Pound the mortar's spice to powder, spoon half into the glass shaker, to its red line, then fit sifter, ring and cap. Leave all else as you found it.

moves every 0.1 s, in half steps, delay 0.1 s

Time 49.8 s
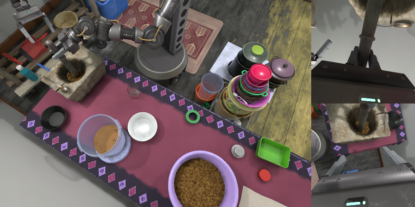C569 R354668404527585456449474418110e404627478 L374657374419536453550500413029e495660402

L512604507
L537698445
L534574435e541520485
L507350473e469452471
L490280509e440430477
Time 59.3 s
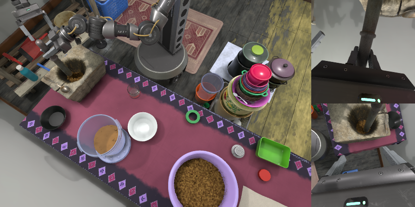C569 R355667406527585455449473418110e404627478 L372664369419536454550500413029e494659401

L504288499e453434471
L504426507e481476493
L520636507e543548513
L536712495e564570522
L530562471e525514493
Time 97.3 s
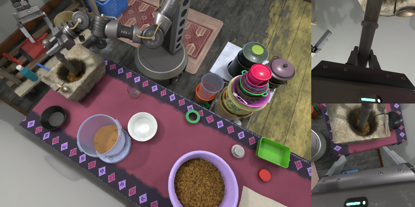C569 R355667404527585455449473418110e404627477 L373647371418534453549500413029e494651393

L520696480501500502492e541558520
L515676463500500500500e531544516
L479458468e465464495
L444324490e415410492
L435334497e413412500
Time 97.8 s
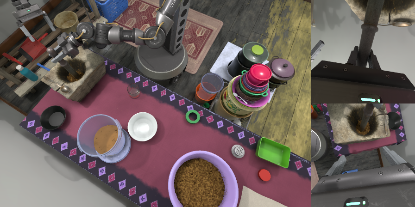C569 R356667405527585455449473418110e404627478 L373662367419535454549500413029e496653395

L478502512e473486514
L545680515e549576522
L575660509e572580508
L554452500e528504480
L518324497e478446471
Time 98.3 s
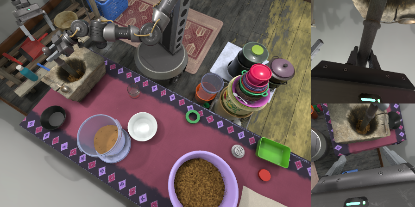C569 R355666406527585455449473418110e404627478 L372663368418533453549499413029e495654396

L499338496
L512512505
L531694508
L538672488e547556514
L516454458e498472476
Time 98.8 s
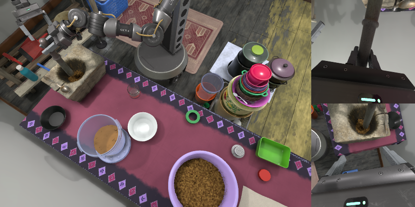C569 R355666406527585455449473418110e404627478 L375656368418535454549501413029e497653393

L494326438e456418460
L482338439e450420468
L496506486e486490504
L513678542e525570541
L524654566e531572539
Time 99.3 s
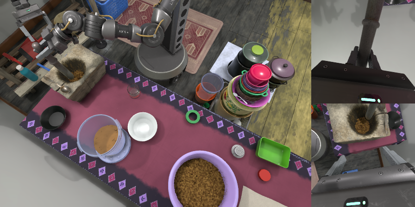C569 R355667406527585455449473418110e404627478 L374644357418535454549500413029e495646389

L525452545e502504499
L522320504e474446472
L513338494e471448477
L516514512e505506503
L513694532e536566534
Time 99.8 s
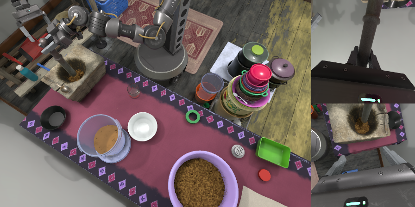C569 R355667405527585455449473418110e404627478 L378641364419535454549500413029e497649390

L525682524e543564528
L540484495e525502485
L552334463e501452456
L547338450e495452460
L536446472
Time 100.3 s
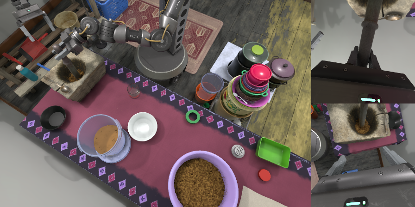C569 R355667405527585455449473418110e404627478 L384651365418535454549500413029e505654389

L497606513
L459694542
L461602546
L488380526e453462494
L513308509e456440475
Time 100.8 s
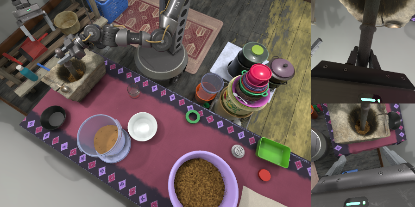C569 R355666406527585455449473418110e404627478 L381665367417534455549502413030e505659394

L516354506
L505548519
L481698528
L477664523
L485430506e466474497
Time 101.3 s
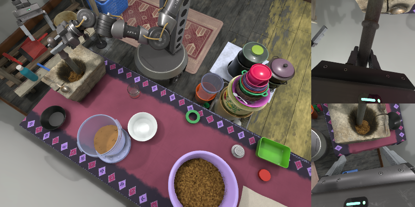C569 R356666406527585455449472418110e404626478 L381658370418535454549501413029e502656393

L496316501e449438479
L502328499
L508434506
hold
hold
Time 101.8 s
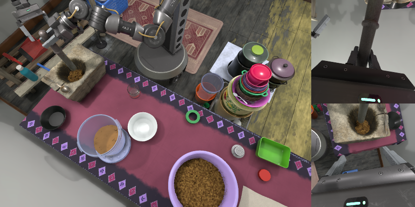C569 R355666406527585455449473418110e404626478 L379641371419535454549500413029e496651392

hold
L506488507
L534490518
L579496533
L576556527
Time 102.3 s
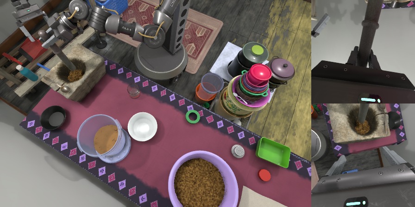C569 R355667405527585455449473418110e404626478 L379640371418534454549500413029e497651392

L516648504
L457706485e497528528
L453554488e464492512
L478346504e441448489
L499312513e447448487
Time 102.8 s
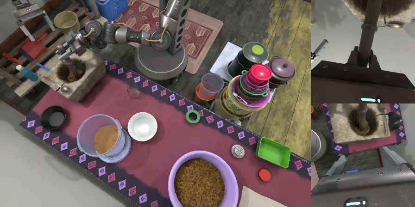C569 R355666405527585455449473418110e404627478 L381664372418533453550500413029e504658393

L506384513
L494582510
L471712493
L478654504
L498432538e473482501
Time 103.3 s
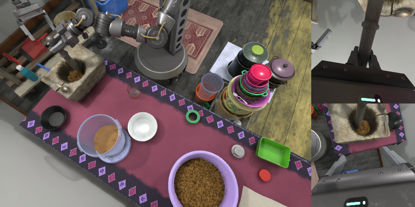C569 R355666406527585455449472418110e404627478 L378659373418535454549501413029e500656394

L517318570e460460490
L515336571
L514488538
L500658475
L494680431e531530506
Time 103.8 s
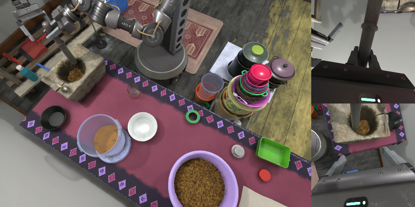C569 R355666406527585455449472418110e404627478 L379643383418535454549500413029e496653394

L492502448e494486491
L490320494e454442481
L492318517
L499462511
L496656485
